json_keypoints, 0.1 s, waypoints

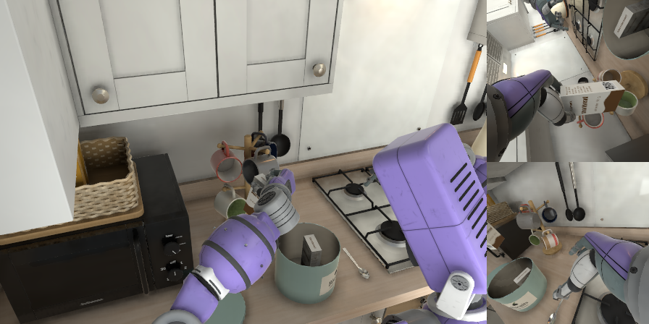R 515 -155 220, -15 72 -68, 98 20 -1, 59, tips 15 -4 124, 15 98 126, 6 43 74, -10 40 66. L 524 206 323, 91 28 -32, -29 96 -1, 13, tips 14 -27 124, 18 -66 125, 7 -45 63, -10 -43 56. Camera -214 497 877, 81 -27 -53, -32 -95 0
{"right": {"points": [533.7, -241.2, 301.3, 476.5, -163.1, 219.9, 554.4, -147.0, 219.5], "thumb": [15.2, -4.0, 124.4], "index": [14.8, 97.5, 125.8], "middle": [5.8, 43.5, 74.2], "ring": [-9.8, 40.3, 65.8]}, "left": {"points": [415.6, 172.7, 361.3, 519.5, 221.5, 322.4, 529.1, 190.0, 322.7], "thumb": [13.7, -27.5, 123.9], "index": [17.5, -66.0, 125.1], "middle": [6.8, -44.7, 62.6], "ring": [-10.0, -42.8, 55.7]}}

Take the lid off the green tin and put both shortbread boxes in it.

{"right": {"points": [534.0, -240.8, 301.7, 476.8, -163.4, 219.8, 554.3, -147.2, 219.2], "thumb": [15.1, -4.2, 124.5], "index": [15.3, 97.2, 125.7], "ring": [-9.8, 40.2, 65.9]}, "left": {"points": [400.8, 145.2, 349.7, 503.6, 167.0, 290.9, 506.6, 147.3, 292.3], "thumb": [17.8, -53.4, 114.9], "index": [19.5, -41.0, 115.1], "middle": [6.8, -44.8, 62.6], "ring": [-10.0, -42.5, 56.1]}}
